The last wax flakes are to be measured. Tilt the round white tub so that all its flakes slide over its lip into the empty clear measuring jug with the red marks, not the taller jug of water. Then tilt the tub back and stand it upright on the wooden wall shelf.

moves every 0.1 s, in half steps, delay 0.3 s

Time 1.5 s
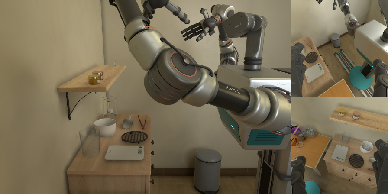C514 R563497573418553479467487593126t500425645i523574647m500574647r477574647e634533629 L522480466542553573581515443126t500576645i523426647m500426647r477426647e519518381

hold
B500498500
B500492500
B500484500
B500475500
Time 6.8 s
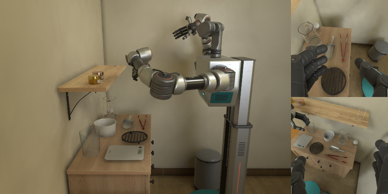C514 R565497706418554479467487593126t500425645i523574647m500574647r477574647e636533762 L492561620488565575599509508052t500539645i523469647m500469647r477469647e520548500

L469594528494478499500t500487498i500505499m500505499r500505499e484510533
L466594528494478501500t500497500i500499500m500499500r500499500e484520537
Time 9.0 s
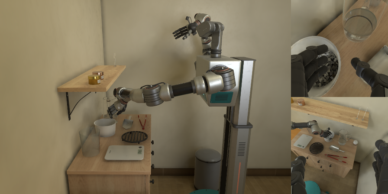C514 R565497706418554479467487593126t500425645i523574647m500574647r477574647e636533762 L442632647449575543575514564044t500531645i523470647m500470647r477470647e511572551

L497556493t500492498i500504499m500504499r500504499
L498544496499498502500t500499500i500502500m500502500r500502500
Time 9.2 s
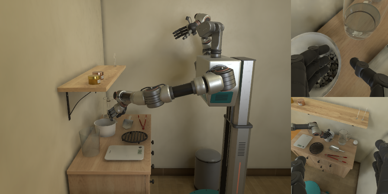C514 R565497706418554479467487593126t500425645i523574647m500574647r477574647e636533762 L442638647450575543575514564035t500527645i523475647m500475647r477475647e512575552

L498524499t500497499i500502499m500502499r500502499
Lt500487496i500508498m500508498r500508498
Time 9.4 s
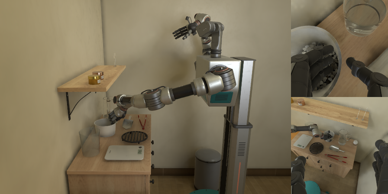C514 R565497706418554479467487593126t500425645i523574647m500574647r477574647e636533762 L441644646450575543575514564021t500521645i523481647m500481647r477481647e513578553

Lt500477490i500513496m500513496r500513496
Li500511496m500511496
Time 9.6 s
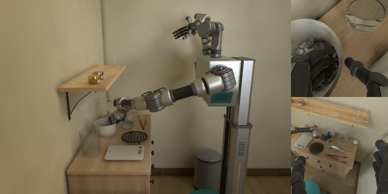C514 R565497706418554479467487593126t500425645i523574647m500574647r477574647e636533762 L441649646449575542575514565020t500519644i523482646m500482646r477482646e514581554

Lt500484491i500510496m500509496r500509496
L500498500t500489494i500508496m500504498r500504498
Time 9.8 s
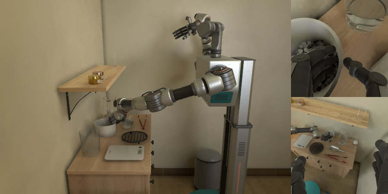C514 R565497706418554479467487593126t500425645i523574647m500574647r477574647e636533762 L441649646449575542575514565009t500513643i523486645m500486645r477486645e514581554

L500486500499500502500t500488495i500510497m500506499r500505499
L500474500497500505500
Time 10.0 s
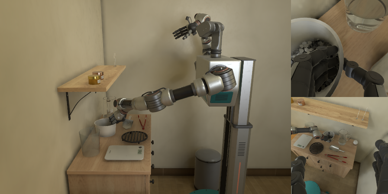C514 R565497706418554479467487593126t500425645i523574647m500574647r477574647e636533762 L441649646449575542575514565000t500507641i523488645m500491644r477491644e514581554

L502460501496500507500t500487493i500512496m500506498r500506498
L502452501493500507500t500484491i500514495m500508497r500507498
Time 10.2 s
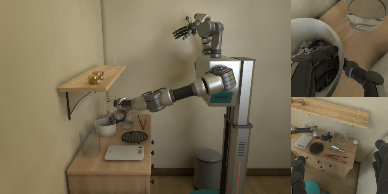C514 R565497706418554479467487593126t500425645i523574647m500574647r477574647e636533762 L441649646449575542575515565000t500507641i523488644m500491644r477491644e514581554

L500454500493500507500t500481488i500516493m500510495r500508496
L500464500494500506500t500480488i500516493r500509496
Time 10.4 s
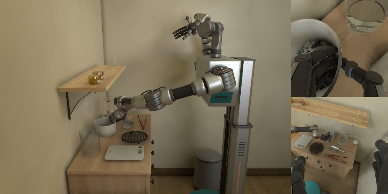C514 R565497706418554479467487593126t500425645i523574647m500574647r477574647e636533762 L441645646447574541574517565000t500507641i523488645m500492645r477492644e514579554

L500480500t500479488i500517493m500512495r500510496
L500492500499500502500m500511495
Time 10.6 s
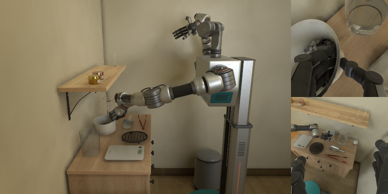C514 R565497706418554479467487593126t500425645i523574647m500574647r477574647e636533762 L441640646445574539574521564000t500507641i523488646m500492645r477492644e512576553

hold
hold
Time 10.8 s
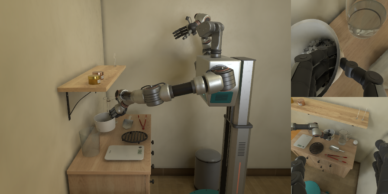C514 R565497706418553479467487593126t500425645i523574647m500574647r477574647e636533762 L441637646444574538574523564000t500507641i523488645m500492644r477492644e512573552

hold
hold
